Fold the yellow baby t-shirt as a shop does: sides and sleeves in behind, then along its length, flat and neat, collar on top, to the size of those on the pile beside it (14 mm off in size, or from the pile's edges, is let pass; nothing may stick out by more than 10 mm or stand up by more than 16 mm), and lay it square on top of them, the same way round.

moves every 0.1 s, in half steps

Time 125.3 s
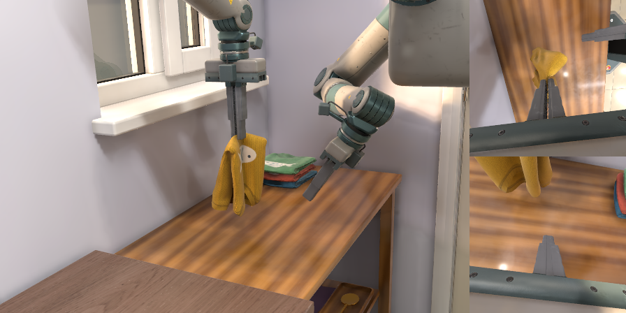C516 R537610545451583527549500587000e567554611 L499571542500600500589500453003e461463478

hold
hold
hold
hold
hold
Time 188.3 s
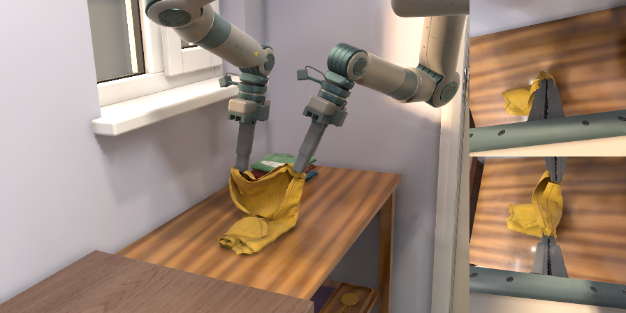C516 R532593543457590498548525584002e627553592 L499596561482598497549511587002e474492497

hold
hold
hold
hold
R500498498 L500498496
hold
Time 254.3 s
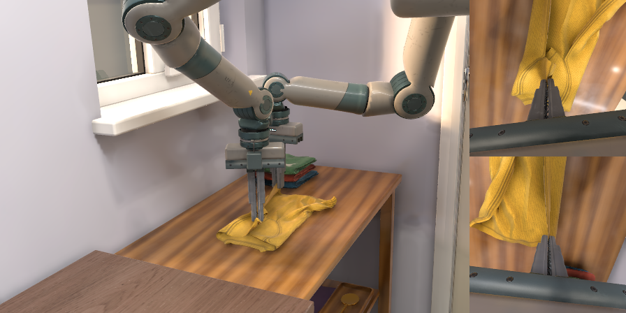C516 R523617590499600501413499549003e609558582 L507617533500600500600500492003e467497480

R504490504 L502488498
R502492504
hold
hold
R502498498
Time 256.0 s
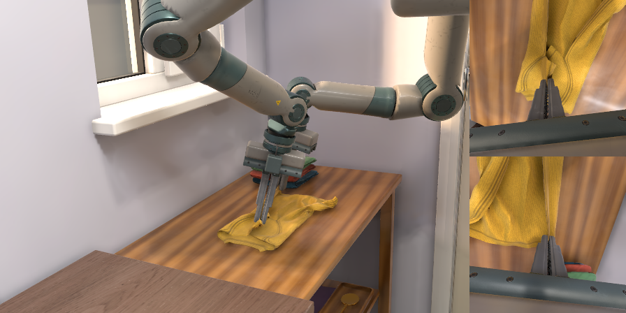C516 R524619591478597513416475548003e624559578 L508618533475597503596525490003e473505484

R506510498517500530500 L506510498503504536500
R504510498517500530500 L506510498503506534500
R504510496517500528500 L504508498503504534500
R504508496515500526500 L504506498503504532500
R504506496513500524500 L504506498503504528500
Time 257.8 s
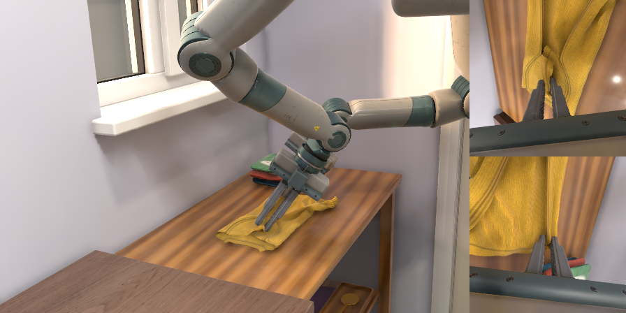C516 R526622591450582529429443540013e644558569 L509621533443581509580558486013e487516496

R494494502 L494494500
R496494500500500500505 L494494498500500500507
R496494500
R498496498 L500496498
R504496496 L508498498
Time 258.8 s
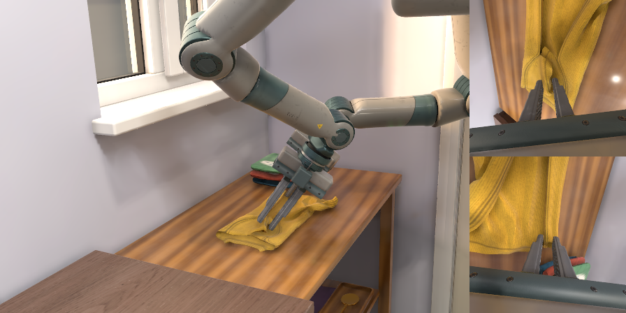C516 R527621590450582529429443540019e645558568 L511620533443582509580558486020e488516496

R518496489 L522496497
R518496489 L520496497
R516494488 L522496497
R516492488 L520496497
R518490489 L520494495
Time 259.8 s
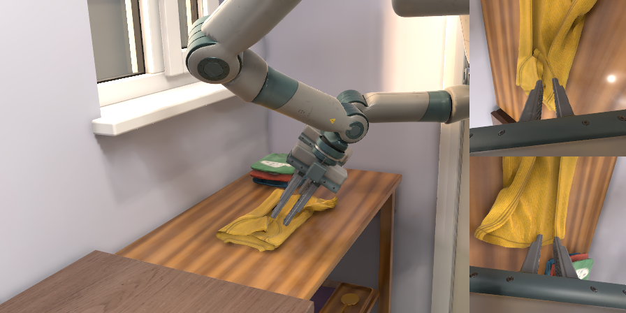C516 R535617585452583527427445541022e652557566 L519617532445583508582555487020e490517497

R526452483489500480500 L510454496499496474500
R526450483489500478500 L510452494499496474500
R518462487491500482500 L508464496499496480500
R512478492
hold
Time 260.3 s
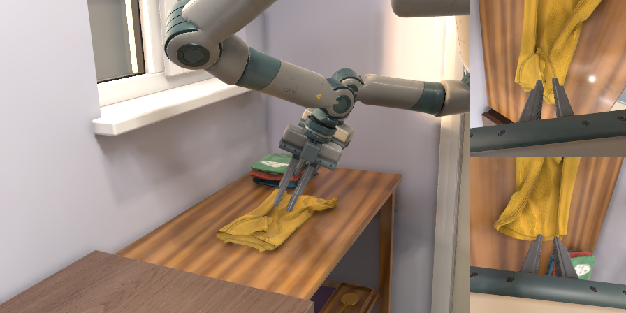C516 R539609582463590521421457544022e649557570 L521609531458591506590542489020e482510494

hold
hold
hold
R504498494496506500503 L498498498500502496500
R508498488492514498500 L496498498500502494500
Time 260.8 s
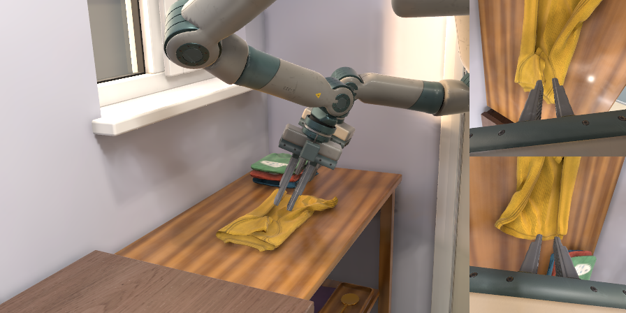C516 R540609583463591521421458545024e649557570 L521609531459591506590542489020e481510493

R514498484488520498500 L494498498498504490500
R519500481486526496500 L496500498496504488497
R523500481484530496500 L494500498496506486500
R523500479482534495503 L492502500496506486500
R525500477482536493500 L490502500496506486500
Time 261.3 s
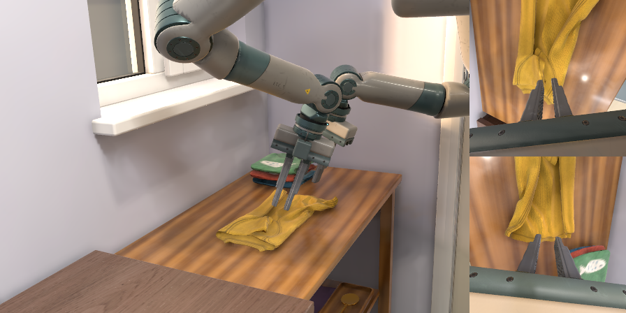C516 R543609579469594517430465563028e648558563 L520609531467594506593534485017e477506490

R525500475482538491500 L492504500494506484500
R527500475482540491500 L490506500494508484500
R527500475482540491500e478510437 L490506500495508482497
R527502475482540491500e478508437 L490508500497508482500
R525502477484540490504 L490508500497508482500
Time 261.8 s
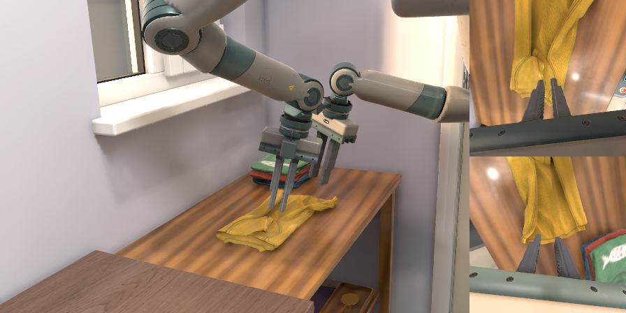C516 R548609575477597512447477582028e645560551 L518610532477597503595523479014e473502487

R525504479486540490500 L490510500496508484500
R523504481486538490500 L490510502498508486500
R521504483488534490500 L490512502498506488500
R516504484490532490500 L492512500498506488497
R514506486490528490500 L492514500498506488497
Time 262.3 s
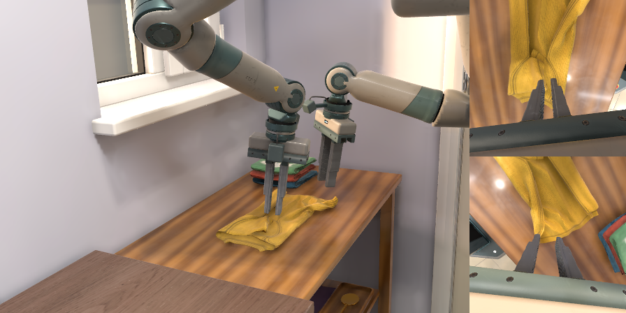C516 R553610571488599507472490596032e640561541 L515613532489599502596512474011e470500484

R512510488492526490500 L492516500498506490500
R510516488492522492500 L494520500498506490500
R510520490494520492500 L494522500498506492500
R508526490494518492500 L494524500498504492500
R506528494496518494500 L494524500498504494500
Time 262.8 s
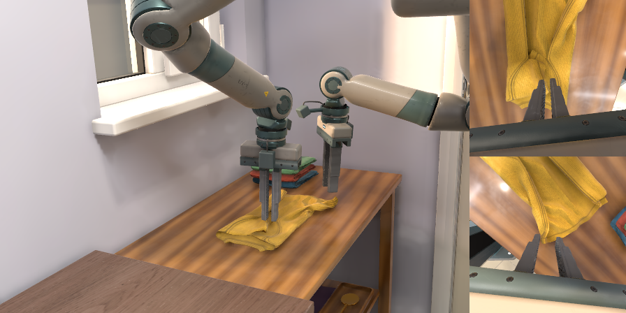C516 R555614569495600503488497599032e636562536 L514617532496600501595504470011e470500482

R506532494496516494500 L496522500498504494500
R504532496498512496500 L496522500
R504530496498510496500 L496520500500502496500
R504526498498508496500 L498518500500502496500
R502522498 L498516500
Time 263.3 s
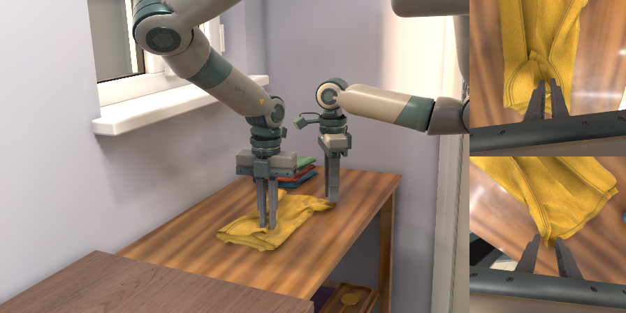C516 R555620568499600501496499600032e634562534 L513622533499600500595501468011e470502482

R502518498498504498500 L498514500
R502512498
hold
L502502498500500500497
hold
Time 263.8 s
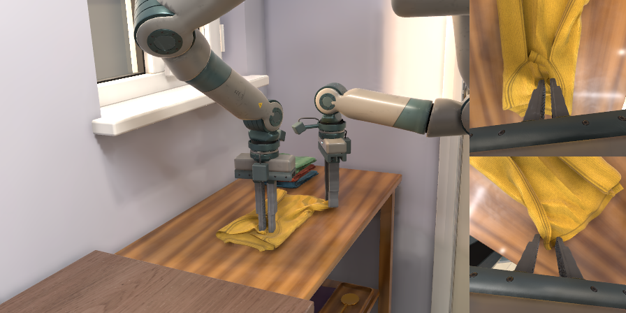C516 R555623568500600500499500600032e633562534 L512624533500600500594500467006e471503482

hold
L502500498500500500504
hold
hold
hold
R500500500
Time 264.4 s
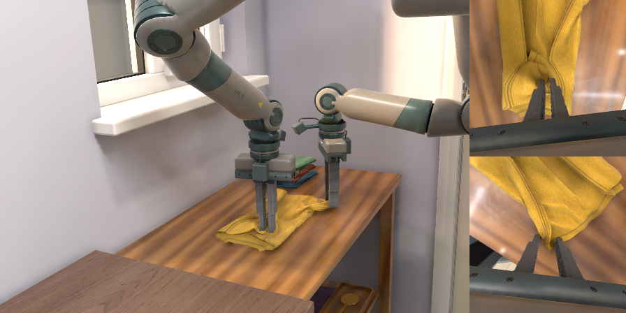C516 R556623568500600500499500600032e633562534 L512624533500600500594500467010e471503482

R500502500500500500497
hold
hold
hold
R502498498502500500496
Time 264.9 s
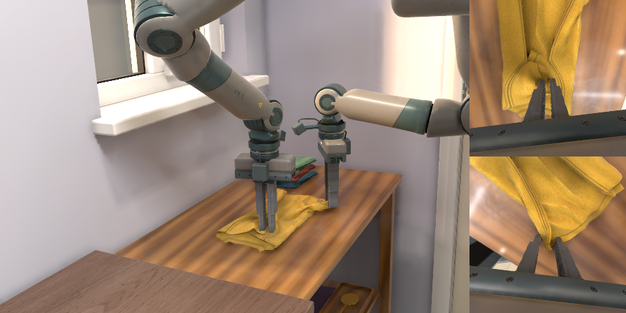C516 R555624568500600500499500600025e633562534 L512624533500600500594500467010e471503482

hold
hold
hold
hold
R500498500500500500496
hold
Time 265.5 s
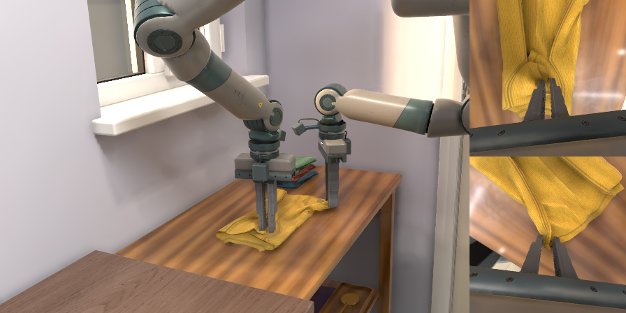C516 R555624568500600501499499600021e633562533 L512624533500600500594500467010e471503482

hold
hold
R502500498500500500496
hold
hold
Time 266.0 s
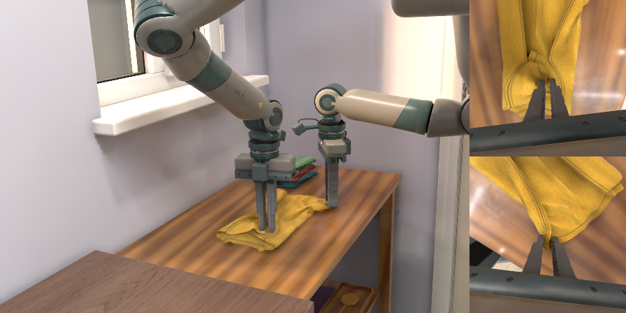C516 R555624568500600501499499600017e633562534 L512624533500600500594500467010e471503482

hold
R500498500500500500496
hold
hold
hold
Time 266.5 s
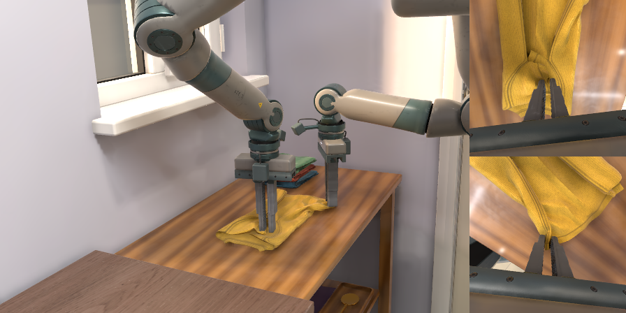C516 R555624568500600501499499600013e633562534 L512624533500600500594500467010e471503482

R502498498500500500496
hold
hold
hold
R502500500500500500497
hold
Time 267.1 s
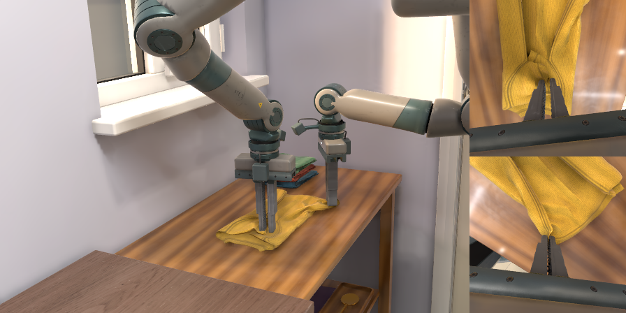C516 R555623568500600501499499600003e633562534 L512624533500600500594500467010e471503482

R500500500500500502505
R500498500
R500498498500500500495
hold
hold
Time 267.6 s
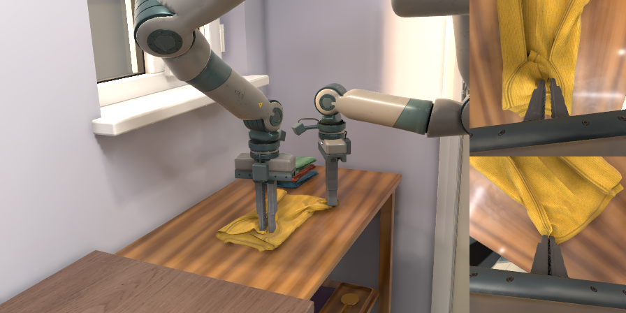C516 R555624568500600500499500600002e633562534 L512624533500600500594500467010e471503482

hold
hold
R502498500
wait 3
R502498500500496500500
R502494502500492500500
R504492502500488500500
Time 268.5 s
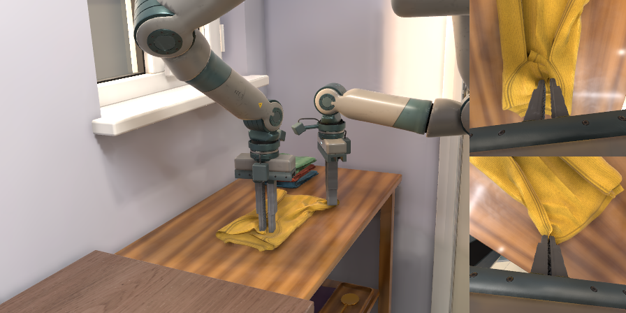C516 R555623568500600500496500600002e633562534 L512624533500600500594500467010e471503482

R504490504500486500500
R506490506498482500500
R504488506498478498500
R504486506498476498500
R502486508498472498500
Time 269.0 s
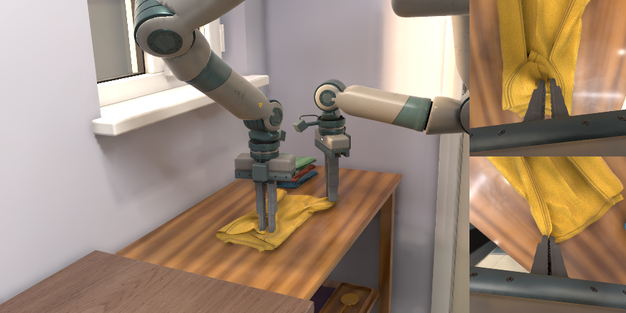C516 R556621570501600500483500598002e635562539 L512624533500600500594500467010e471503482

R504486508498470496500
R502486510496468496500
R500484512494464494500
R496484514492462494500e481502551
R492484516492458492500
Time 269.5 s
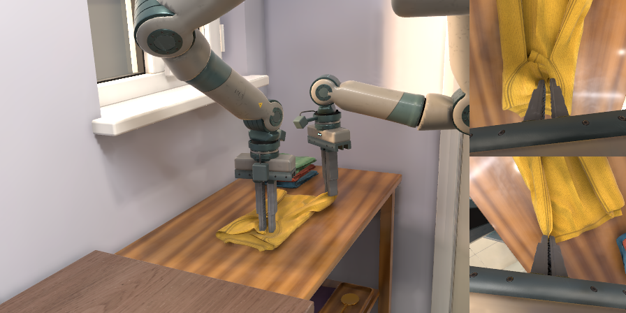C516 R556619572504600498462504592002e634563549 L512624533500600500594500467010e471503482

R485484518490456490500
R483486520488456490500
R481488521488458490500
R481494521486460490500
R481498519486464490500
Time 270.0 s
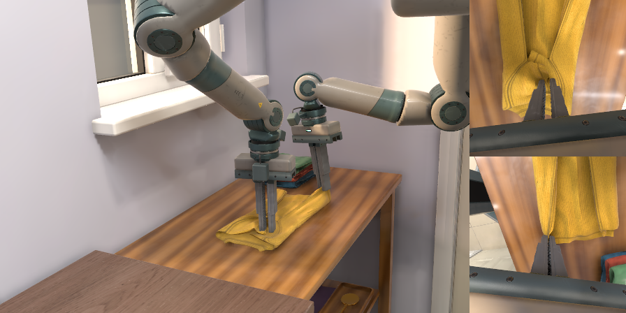C516 R552616576513599493436514576002e626562562 L512624533500600500594500467010e471503482

R481502519486466488500
R481504517486470490500
R488504512490478492500
hold
hold
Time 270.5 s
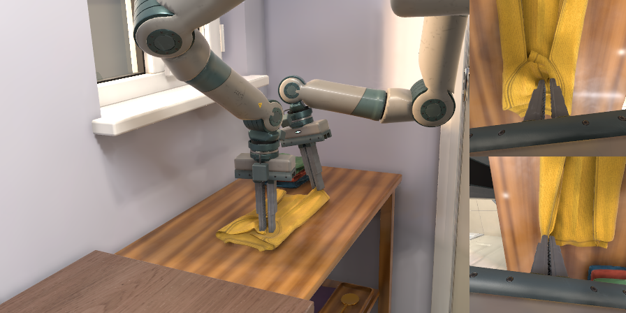C516 R549617579522597488425525561002e617561571 L512624533500600500594500467010e471503482

hold
hold
hold
R496502504496492498500e487494524
R490506510494486496500
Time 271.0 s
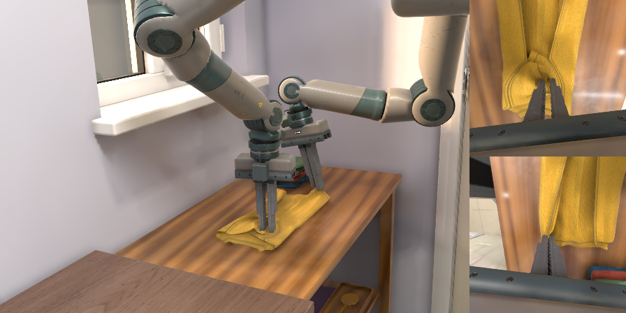C516 R549617579523597487423526559002e617561571 L513624533500600500594500467010e471503482

R488508514490484494500e469488545
R490508512490486492500e467488539
R492508510492488494500e471488537
R494508506492490494500e475488533
R494510504494490496500e479488533
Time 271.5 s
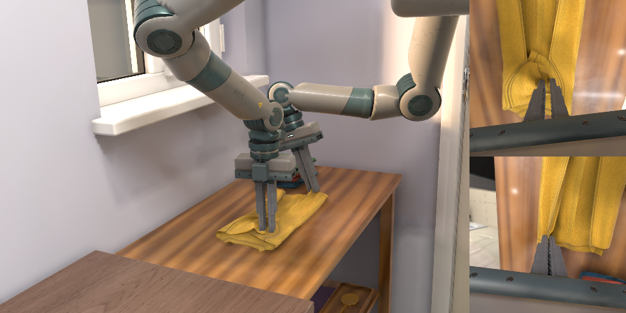C516 R547619582528595484420532550002e612559579 L512624533500600500594500467010e471503482

R496510504494492496500e481488531
R496508504496494496500e483488530
R498508502496496496500e485490526
R498506502e487490526
R500506500e491490524
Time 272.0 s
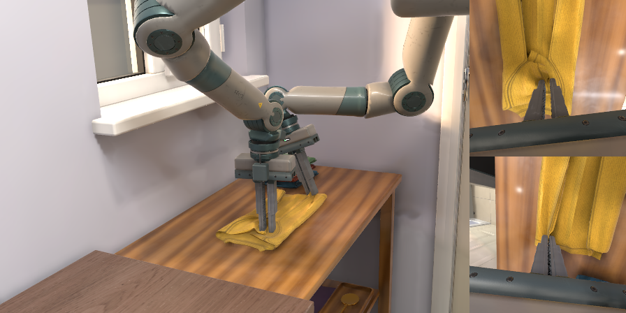C516 R546622583532593483419537546002e609557585 L512624533500600500594500467010e471503482

R500502500498500500500
hold
hold
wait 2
R502498498
R506498496500500500510e500494514
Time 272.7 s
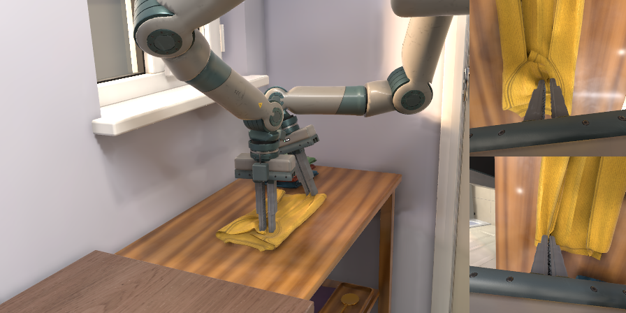C516 R546622583532593482419537546002e609556587 L512624533500600500594500467010e471503482

R508496496500500500507e501492520
R508496496e501490524
R504496496500500500504
hold
hold
R500498500
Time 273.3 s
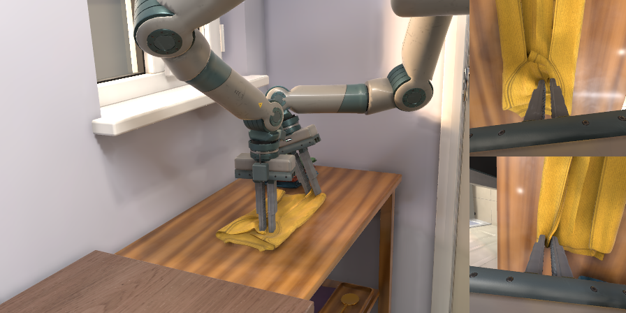C516 R547622582532593482419537546013e610554590 L512624533500600500594500467010e471503482

R496498502504500504500e500496510
R490500506506500508500e504494516
R486500508508500512500e507492522
R484502508508500514500e509490522
R484500508508500514500
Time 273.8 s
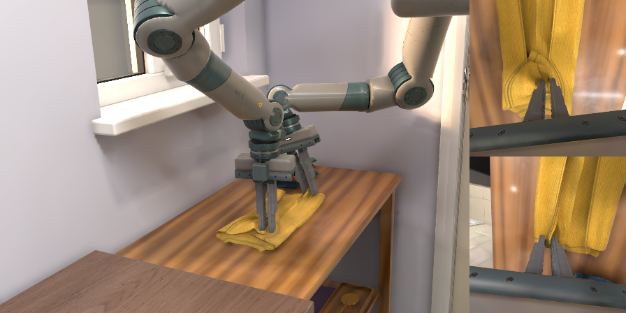C516 R545622583528595485418532547013e611553593 L512624533500600500594500467010e471503482

R484500508508500514500
R484500508508500514500
R484500508508500514500
R484500508508500516500
R484500508508500516500
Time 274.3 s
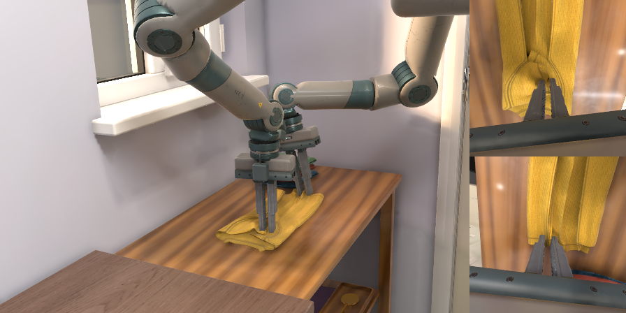C516 R541622585517598490415520548013e614553594 L512624533500600500594500467010e471503482

R486500508508500514500
R484498508508500512500
R484494508508500510500
R484488506506500510500
R484480506506500510500
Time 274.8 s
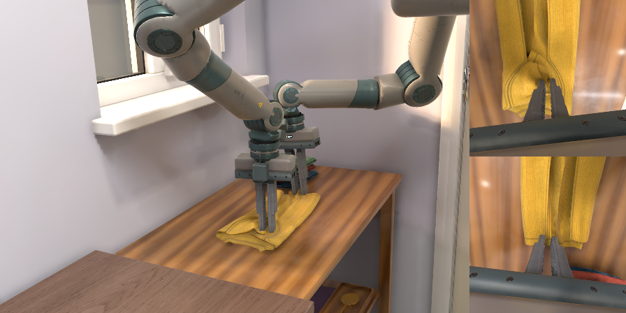C516 R538622587509599495413511549013e617553594 L512624533500600500594500467010e471503482

R484472504506500508500
R482468503504500506500
R480470503504500506495
R478478503
R474488503502500504500
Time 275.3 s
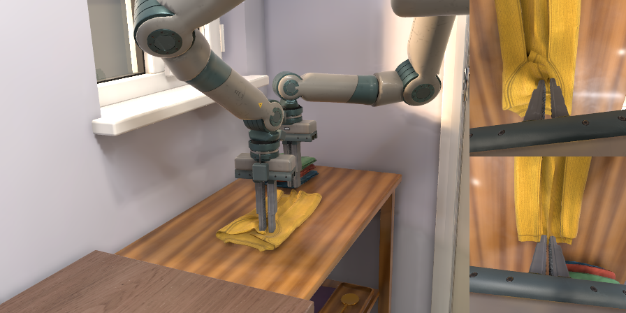C516 R534617588504600498413504549006e616552596 L512624533500600500594500467010e471503482

R468494505502500504500
R462496507502500504500
R458496507502500504500
R456498507502500504500
R460498505
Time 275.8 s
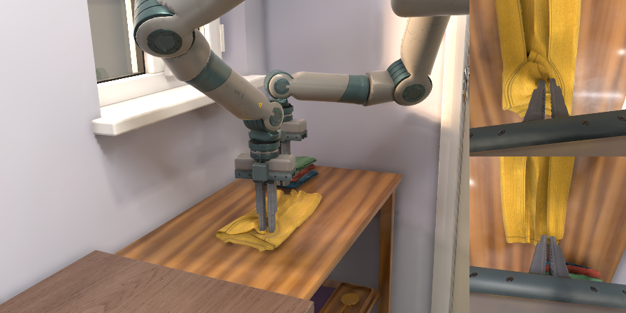C516 R526616590501600499413501549006e610552595 L512624533500600500594500467010e471503482

R464498505502500502500
R474498503502500502500
R484500502
R492502502
R496508500
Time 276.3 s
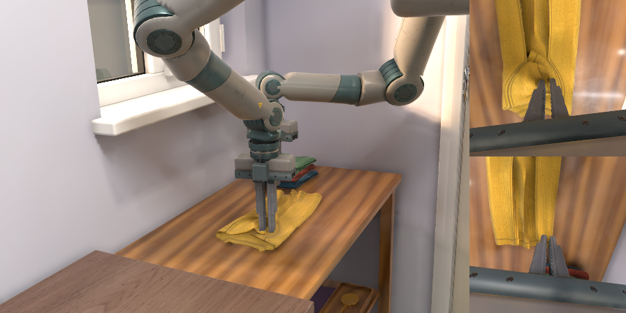C516 R520616591500600500413500549006e606551595 L512624533500600500594500467010e471503482

R498514500
R498520498
R498524498
R498526498
R500528498
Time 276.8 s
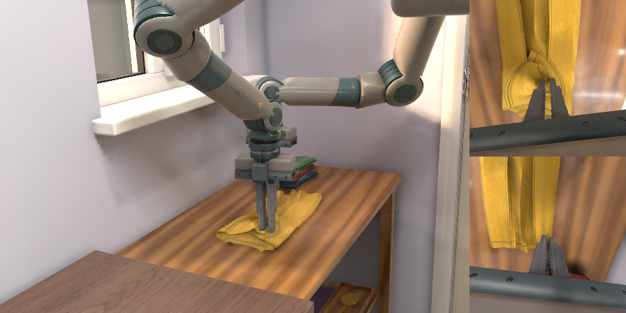C516 R520621591500600500413500549006e605552594 L512624533500600500594500467010e471503482

R500528498
R502522498
hold
hold
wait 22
R502498500
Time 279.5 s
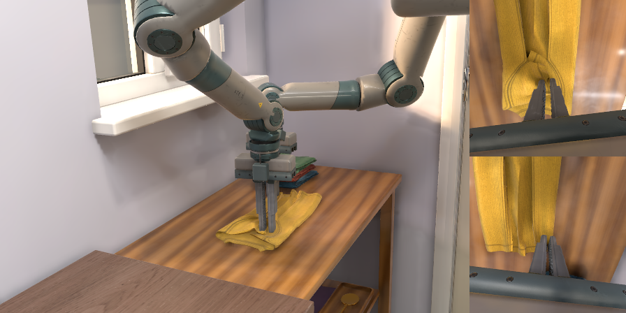C516 R520624591500600500413500549006e605552594 L512624533500600500594500467010e471503482

R502492500
R504484500
R504476500e502500500
R506470500
R508466498502500502500
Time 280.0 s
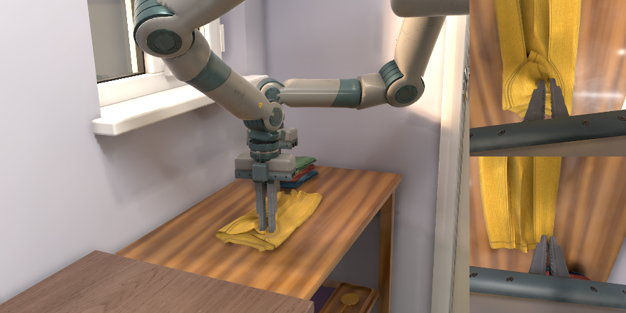C516 R520621591500600500413500549006e606552594 L512624533500600500594500467010e471503482

R510464498
R512464498502500502500
R514466498502502504500
R518468495502502504500
R526468489504504506500
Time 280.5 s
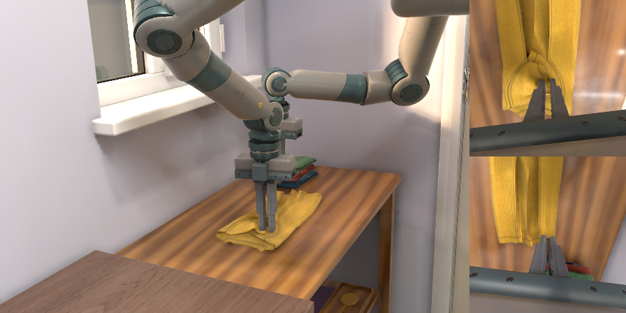C516 R523614591497600502413496550006e609552595 L512624533500600500594500467010e471503482

R532470485504506506500
R534472485504508508500
R534476485504508508500
R530480485504506506500
R526486487502506506500
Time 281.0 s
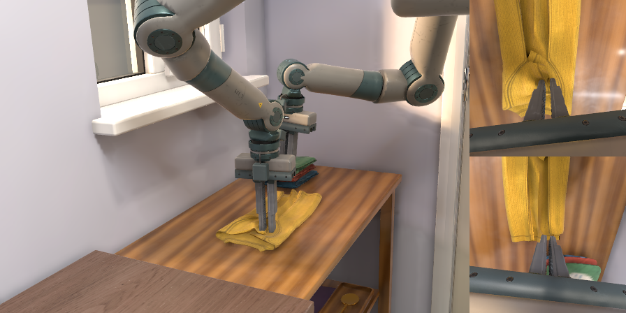C516 R529609588492600505416490554006e618552595 L513624533500600500594500467010e471503482

R516490490
hold
hold
hold
R504498498502504502500 L500496498
R506498498502510504503 L500490498
